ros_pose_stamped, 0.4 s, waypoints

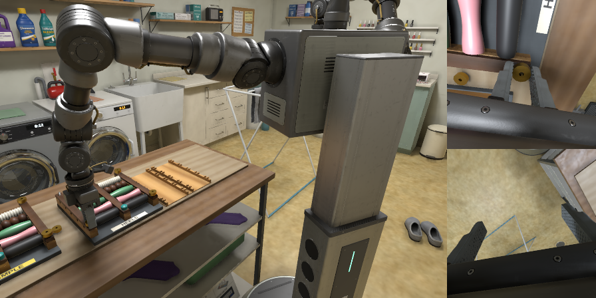R 339 -187 453, 0 0 -100, 0 100 0, 110. L 120 712 76, 0 0 -100, -93 -38 0, 25. Base. Camera -610 589 582, 85 -34 -40, -36 -93 1
right_pose: {position: {x: 0.3388, y: -0.1868, z: 0.4529}, orientation: {x: 0.000, y: 1.000, z: 0.001, w: 0.001}}
right_gripper: {position: 0.1100}
left_pose: {position: {x: 0.1202, y: 0.7121, z: 0.0763}, orientation: {x: 0.830, y: -0.558, z: 0.000, w: 0.000}}
left_gripper: {position: 0.0249}
base: {forward: 0.0000, left: 0.0000, turn_left: 0.000}

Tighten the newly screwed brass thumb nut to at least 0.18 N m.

right_pose: {position: {x: 0.3389, y: -0.1873, z: 0.4528}, orientation: {x: 0.000, y: 1.000, z: 0.001, w: 0.001}}
left_pose: {position: {x: 0.1203, y: 0.7123, z: 0.0771}, orientation: {x: 0.818, y: -0.575, z: 0.000, w: 0.000}}
left_gripper: {position: 0.0399}
base: {forward: -0.0001, left: 0.0000, turn_left: 0.000}
